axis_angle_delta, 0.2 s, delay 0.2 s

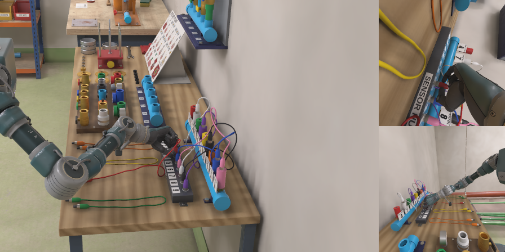R 649 -44 44, 77 -40 -50, 47 88 1, 6, tips 16 34 105, 18 64 109, 7 46 62, -10 44 56, -22 42 51. Base. Camera 369 -1564 915, 18 88 -44, 98 -18 5

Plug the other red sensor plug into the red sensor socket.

position: -1.0 0.5 0.5; gripper: 1.3; thumb: 0.1 -0.7 0.1; index: 0.0 0.3 -0.1; middle: 0.0 -0.1 1.0; ring: 0.0 -0.2 0.6; little: 0.0 -0.2 0.6
base: 0.0 0.0 0.0
